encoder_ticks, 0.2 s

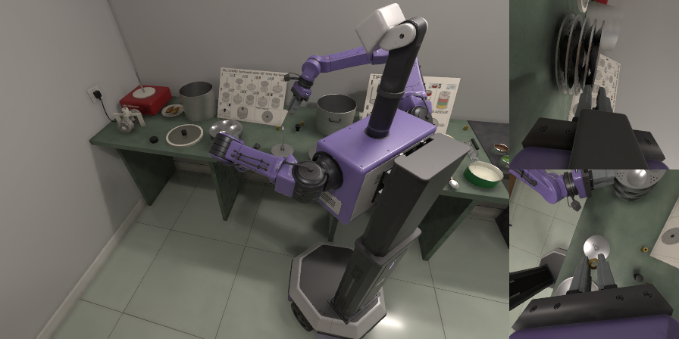R joints 132 35 54 100 116 64 -43, 523 -68 239, 13 40 -91, 95 -30 0, 16. L joints 98 29 34 89 -56 67 49, 692 164 83, 95 -31 -2, 2 -1 100, 14. Torso joints 696. Base. Camera -289 617 871, 63 -36 -69, -54 -84 -6
3546,2444,2667,3186,3365,2772,1553,16,3167,2374,2429,3055,1413,2806,2601,14,696,0,0,2048

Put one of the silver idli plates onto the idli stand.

3546,2444,2667,3186,3365,2772,1553,0,3159,2359,2435,3023,1423,2787,2618,14,696,0,0,2048
